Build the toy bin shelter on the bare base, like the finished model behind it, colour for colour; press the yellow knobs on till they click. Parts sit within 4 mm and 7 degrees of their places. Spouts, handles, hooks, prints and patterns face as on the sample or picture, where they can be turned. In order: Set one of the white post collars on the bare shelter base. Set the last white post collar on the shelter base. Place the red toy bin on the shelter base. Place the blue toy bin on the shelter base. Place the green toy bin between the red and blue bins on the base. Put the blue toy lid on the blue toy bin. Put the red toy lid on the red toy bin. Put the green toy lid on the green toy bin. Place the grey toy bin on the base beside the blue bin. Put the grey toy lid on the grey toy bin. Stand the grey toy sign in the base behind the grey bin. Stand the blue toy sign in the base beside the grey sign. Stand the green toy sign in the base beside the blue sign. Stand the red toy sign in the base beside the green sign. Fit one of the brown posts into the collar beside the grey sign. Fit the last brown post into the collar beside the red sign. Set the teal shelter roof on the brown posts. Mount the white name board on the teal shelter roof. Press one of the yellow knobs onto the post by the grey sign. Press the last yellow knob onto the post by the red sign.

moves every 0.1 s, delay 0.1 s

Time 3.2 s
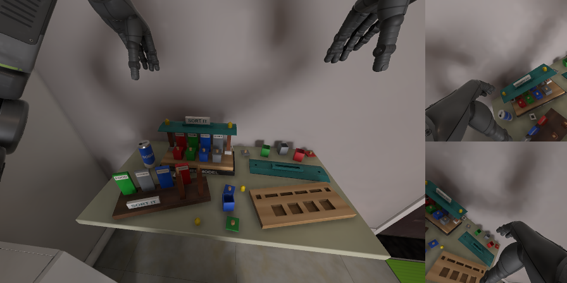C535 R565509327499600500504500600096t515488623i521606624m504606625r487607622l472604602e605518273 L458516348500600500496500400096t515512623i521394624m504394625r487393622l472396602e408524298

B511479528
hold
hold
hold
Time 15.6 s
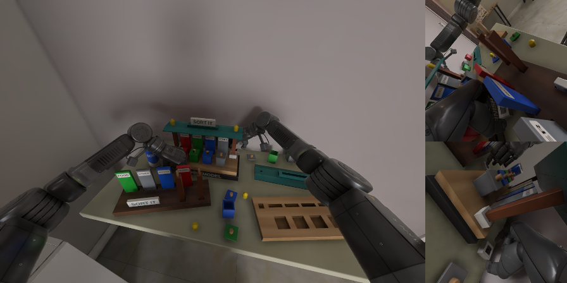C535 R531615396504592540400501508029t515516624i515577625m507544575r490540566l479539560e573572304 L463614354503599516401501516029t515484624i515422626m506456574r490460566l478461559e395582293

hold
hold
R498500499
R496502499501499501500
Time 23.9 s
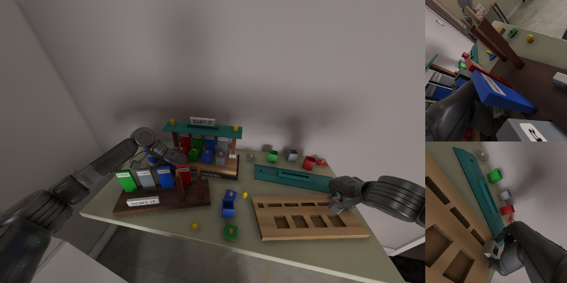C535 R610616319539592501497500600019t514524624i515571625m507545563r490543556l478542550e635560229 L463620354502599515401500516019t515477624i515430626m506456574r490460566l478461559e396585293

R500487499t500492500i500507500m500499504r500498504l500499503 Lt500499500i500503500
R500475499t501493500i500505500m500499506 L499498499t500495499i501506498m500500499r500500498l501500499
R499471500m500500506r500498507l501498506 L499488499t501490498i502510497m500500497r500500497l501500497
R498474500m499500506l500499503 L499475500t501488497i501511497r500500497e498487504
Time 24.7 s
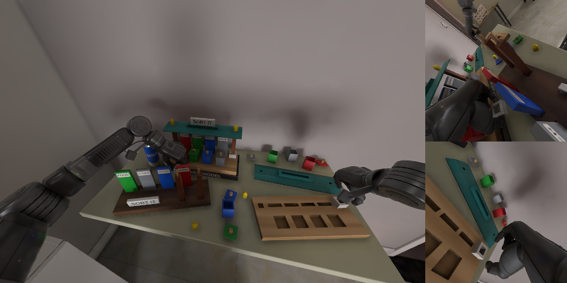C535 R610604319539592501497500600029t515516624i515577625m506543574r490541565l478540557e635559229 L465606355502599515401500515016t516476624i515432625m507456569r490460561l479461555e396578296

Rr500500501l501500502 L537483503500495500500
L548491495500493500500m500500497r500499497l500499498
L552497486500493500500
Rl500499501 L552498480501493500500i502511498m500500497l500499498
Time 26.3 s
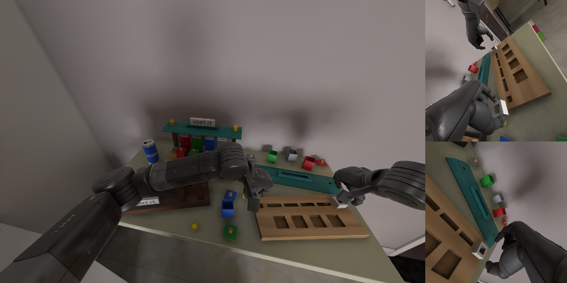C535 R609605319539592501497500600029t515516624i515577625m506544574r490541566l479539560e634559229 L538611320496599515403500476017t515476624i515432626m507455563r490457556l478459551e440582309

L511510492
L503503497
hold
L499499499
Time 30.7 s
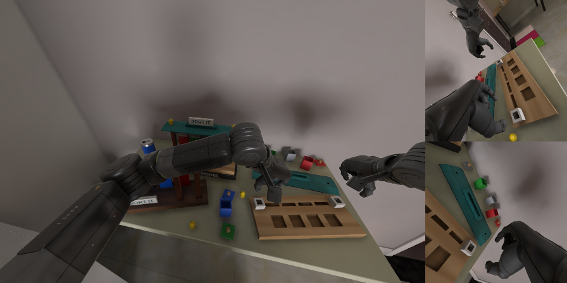C535 R610593319540592500497501600029t515516624i515577625m506544574r490541566l479539560e639558228 L542594318498599516402501481029t515484624i515423626m507456574r490460566l478461559e449572310

R503500497 B485451501
B483446501
B483446500
B483448500
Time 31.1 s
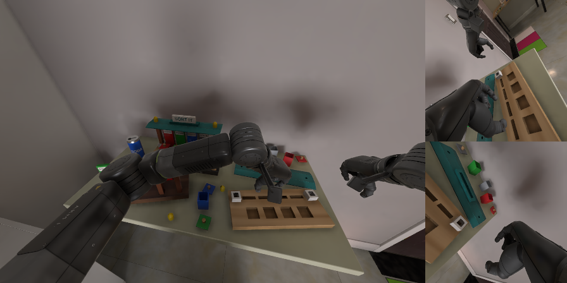C535 R610594319539592500497501600029t515516624i515577625m506544574r490541566l479539560e637558229 L541594318497599517402500481029t515484624i515423626m507456574r490460566l478461559e447572310

B485452501
B487459501
B490467500
B493477500
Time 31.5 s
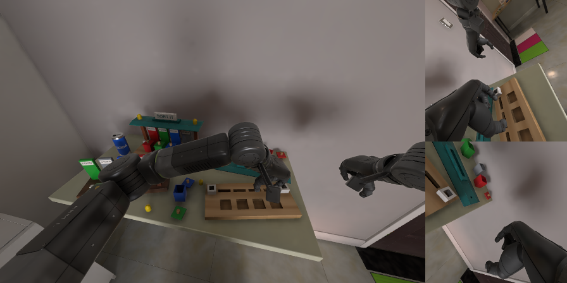C535 R609594320539592500497501600029t515516624i515577625m506544574r490541566l479539560e635559231 L540594319497599517402500481029t515484624i515423626m507456574r490460566l478461559e444572311

B496489500
hold
hold
hold
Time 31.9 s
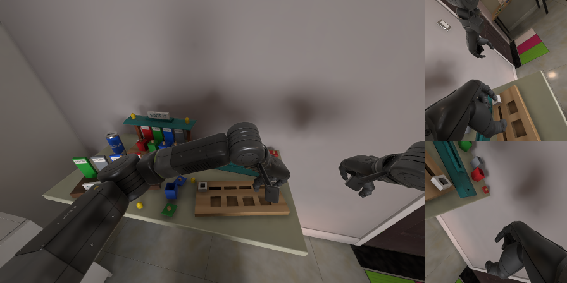C535 R608594320539592500497501600029t515516624i515577625m506544574r490541566l479539560e634559231 L540593319497599517402500481029t515484624i515423626m507456574r490460566l478461559e443572312

hold
hold
hold
hold
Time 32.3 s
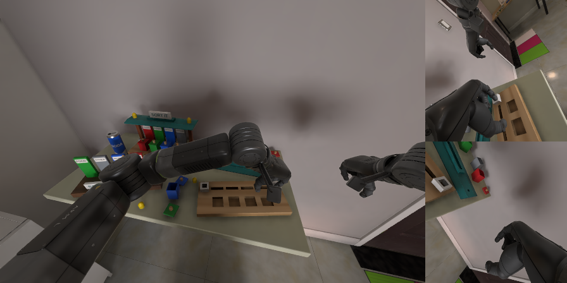C535 R609594319539592500497501600029t515516624i515577625m506544574r490541566l479539560e634558230 L541594318497599517402500481029t515484624i515423626m507456574r490460566l478461559e444572311

hold
hold
hold
R491497511501503502500t500499500i500501500 L486495502500496500500t500501500
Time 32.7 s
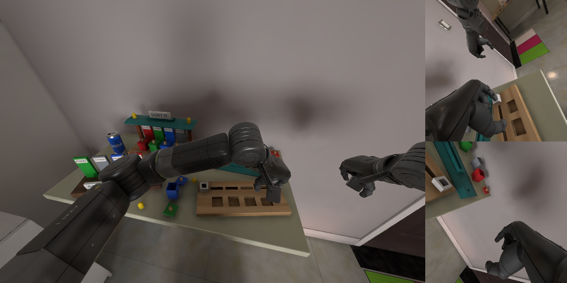C535 R609594319539592500497501600029t515516624i515577625m506544574r490541566l479539560e635558230 L541594318497599517402500481029t515484624i515423626m507456574r490460566l478461559e444572311

R482495524501506504500t500494500i500506500 L471490506499492499500t500507500i500494499
R471494538502509506500i500506500 L456486511499487498500i500493499
R466496544502511507500 L448486513498485498500i500494500
R464499547502512507500 L444486513498484498500
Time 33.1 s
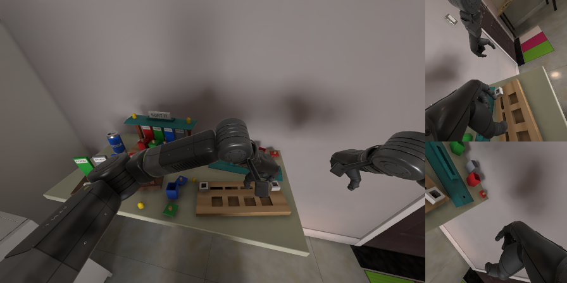C535 R603593328534594499504500600036t515512624i515582625m506544574r490541566l479539560e632563244 L531591321497599516404501472037t515489624i515418625m507456574r490460566l478461559e436571311

R465501547502513507500 L445487512498484499500
R466503546503513508500e470510553 L445488511498483499500
R466504545503512508500 L445489511498483499500
R466506546503512507500 L443490512498483499500
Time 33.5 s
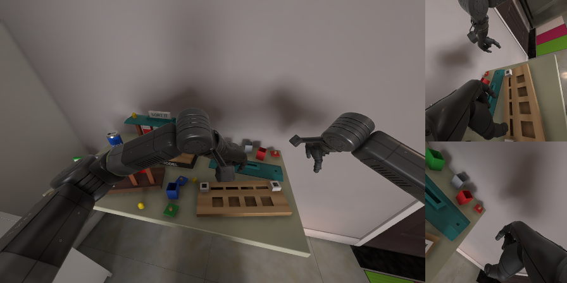C535 R590594347523597496522499598038t515510624i515583625m506544574r490541566l479539560e622570268 L510586326496599512413503451040t515490624i515415625m507456574r490460566l478461559e419571308

R466508546503512507500 L444490512498484499500
R466510545504512507500 L444491513498484498500
R466511545504512508500 L444492513498483498500e460495477
R466513545504511508500 L443494513498483499500
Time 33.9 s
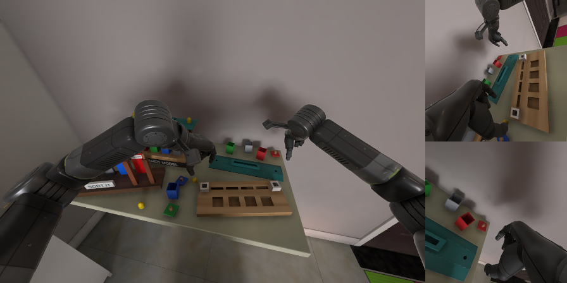C535 R576597366512599496539499592038t515510624i515583625m506544574r490541566l479539560e608573285 L487582332496600508427503432040t515490624i515415625m507456574r490460566l478461559e402570301

R469515543503511507500 L444494512498483499500
R475518534503509505500 L444495512498483499500
R483518524502506504500 L444495512498483498500
R492512512502503502500 L444497512498483499500
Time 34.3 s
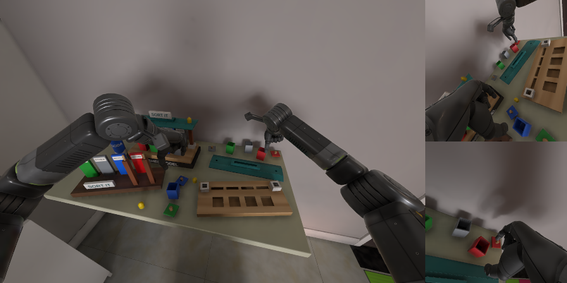C535 R563605384502600499553500585038t515510624i515583625m506544574r490541566l479539560e588575298 L462580338497600504448502415040t515490624i515415625m507456574r490460566l478461559e385568287

R498504504 L445497512499484499500
L444499512499484499500
L446501512499484499500
L456505510499486499500
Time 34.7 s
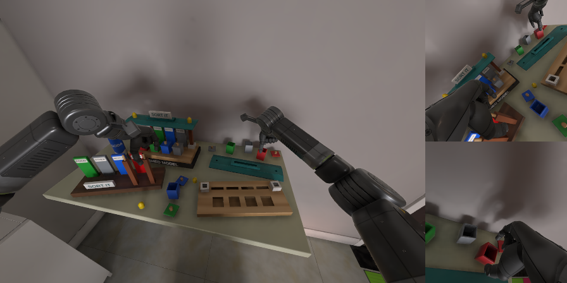C535 R561607387501600500554500584038t515510624i515583625m506544574r490541566l479539560e587575299 L439580343499600501469501405040t515490624i515415625m507456574r490460566l478461559e375568277

L469508507499490499500
L484507503499495500500
hold
L501499499
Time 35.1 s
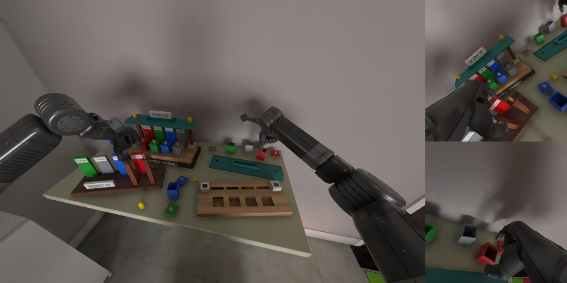C535 R561607387501600500554499584038t515510624i515583625m506544574r490541566l479539560e587575298 L428582346500600500480500402040t515490624i515415625m507456574r490460566l478461559e373568272

hold
hold
hold
hold
R502499499 L503498499
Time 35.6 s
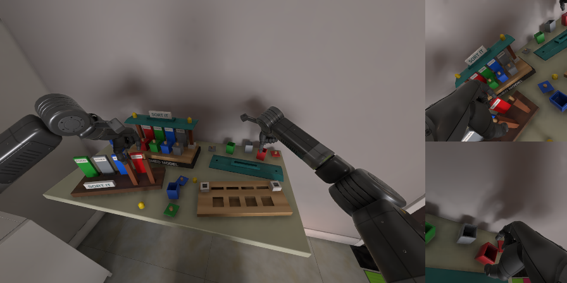C535 R561607387501600500554499584038t515510624i515583625m506544574r490541566l479539560e587575298 L428582346500600500480500402040t515490624i515415625m507456574r490460566l478461559e373568272

hold
hold
hold
R501507498500500501500t500504500i500497500e502501499
R502515498t500506500i500495500
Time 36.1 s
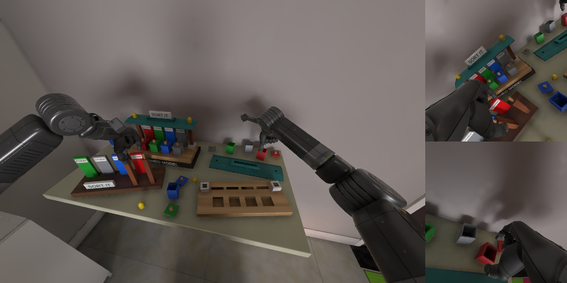C535 R562607387501600500554499584038t515510624i515583625m506544574r490541566l479539560e587575298 L429582346500600500480500402040t515490624i515415625m507456574r490460566l478461559e373568273

R502518498t500506500i500495500
R501515498t500504500i500495500
R501508499t500503500i500495500
Rt500503500i500495500
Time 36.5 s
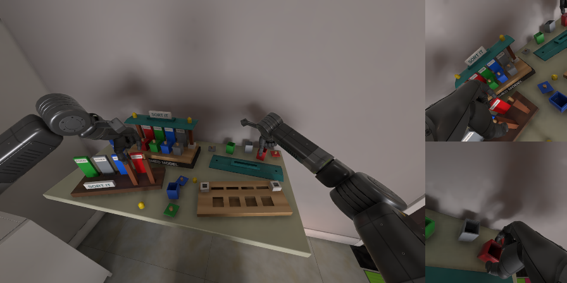C535 R562614386500600500554500584028t515517624i515577625m506544574r490541566l479539560e588578297 L429582346500600500480500402040t515490624i515415625m507456574r490460566l478461559e373568273

Rt500504500i500495500
Rt500504500i500495500
Rt500504500i500495500
R500497498t500501500i500499500
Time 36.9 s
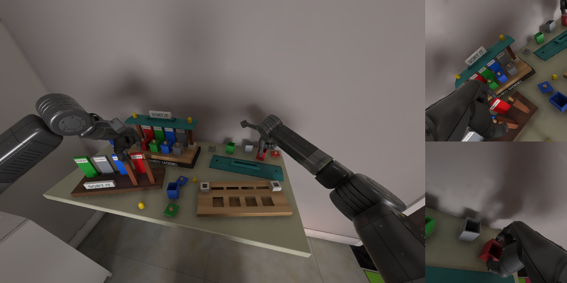C535 R562614387500600500554500584022t515520625i515572625m506544574r490541566l479539560e588578297 L429582346500600500480500402040t515490624i515415625m507456574r490460566l478461559e373568273

R496489494500499500500t500505499i500496499l500501499
R491480488500498500500t501509498i501491498m500500497r500500497l501500497
R481476477500495500500t501511498i501489498l501500497
R472480466500492500500i501489498m500500497r500500497l501500497
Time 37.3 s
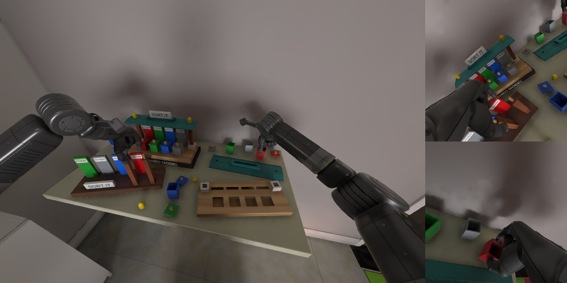C535 R559609384500600500553500585020t515522624i515571625m506544572r490540564l479539558e589577297 L429582346500600500480500402040t515490624i515415625m507456574r490460566l478461559e373568273

R466486459500489500500t500511498i501488498m500500497r500500497l501500497e510502494
R464491458499489500500m500500497r500500497e507502495
R463493457499489500500t501512498m500500497r500500497l500500498
R463495457499489500500m500500497r500500497l500500498
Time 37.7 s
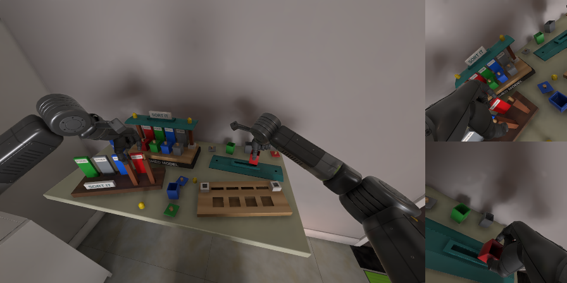C535 R545604369500600501540499592020t515522624i515570626m506544568r490540560l479539555e593578295 L429583346500600500480500402040t515490624i515415625m507456574r490460566l478461559e373568273

R463496457499489501500
R463497457499489501500m500500497r500501498l500501498
R463497457500489500500
R464498457500489500500e490501505
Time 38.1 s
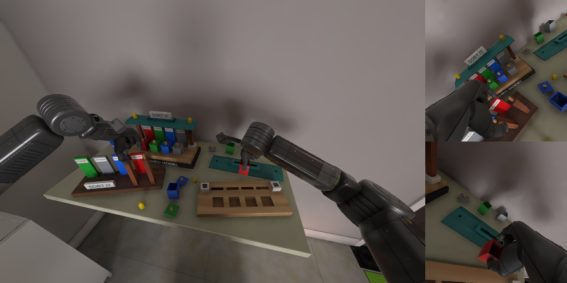C535 R530603352500600500526500597020t515522624i515570626m506544565r491541558l479540552e592581295 L429583346500600500480500402040t515490624i515415625m507456574r490460566l478461559e373568273

R463499457499488500500m500501498r499501499l500501499e492490508
R463500458499488500500e493478510
R464502458499489500500e490474511
R466504459500490500500r500501499l500501499e486477511
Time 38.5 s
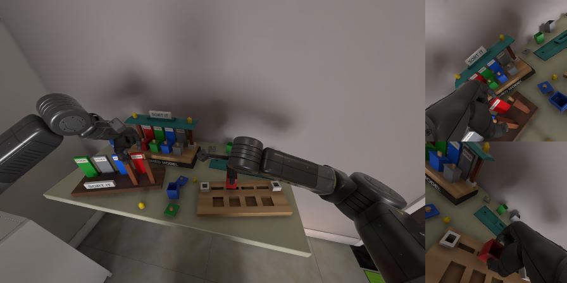C535 R513603333500600500509500600021t515522624i515570626m506545563r490542557l478541551e587575299 L429582347500600500480500402040t515490624i515415625m507456574r490460566l478461559e373568273

R472509466499492501500e486485509
R481511476499494501500e489494506
R491508487 Le499497499
hold
